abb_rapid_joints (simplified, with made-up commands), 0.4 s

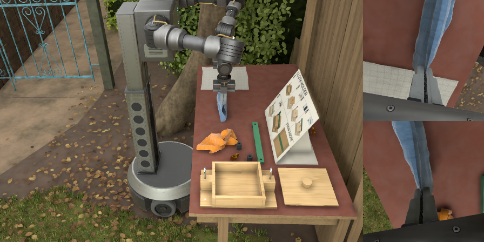R joints 93 31 -121 127 -64 -15 -90, 384 -224 919, -1 0 -100, 100 3 -1, 2. L joints 92 -3 -117 111 -64 -7 113, 378 18 919, -1 0 -100, -100 -3 1, 2. Torso joints 823. Base. Camera 373 -1808 1968, -11 80 -59, 99 10 -5
T_ROB_R: MoveAbsJ [92.6,31.0,-120.9,126.5,-64.3,-14.5,-90.4], v10, fine, tool0;
T_ROB_R: g_MoveTo 2.0;
T_ROB_L: MoveAbsJ [92.2,-2.6,-116.6,110.9,-64.1,-6.7,113.0], v10, fine, tool0;
T_ROB_L: g_MoveTo 1.9;
Set_torso [822.8];
Set_base [0.0,0.0,0.0];

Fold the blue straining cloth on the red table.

T_ROB_R: MoveAbsJ [90.2,30.1,-120.6,115.7,-62.4,-9.1,-99.3], v150, fine, tool0;
T_ROB_R: g_MoveTo 0.0;
T_ROB_L: MoveAbsJ [90.3,-1.3,-118.8,101.2,-60.6,-1.7,102.6], v100, fine, tool0;
T_ROB_L: g_MoveTo 0.0;
Set_torso [824.3];
